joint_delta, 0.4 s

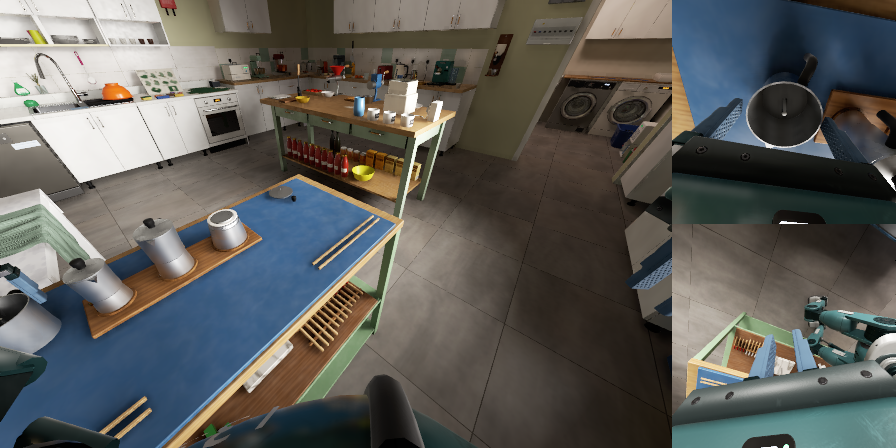R joints 0 134 10 121 -47 76 113, 331 -317 1092, -1 0 -100, -99 -11 1, 25. L joints 79 111 -87 84 -85 83 27, 209 682 920, -1 0 -100, 82 -58 -1, 110. Torso joints 372. Base. Head 11 39. Camera 114 16 1311, 77 15 -62, 19 -98 0

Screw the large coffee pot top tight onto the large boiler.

L500500500501500499500459 B500500500
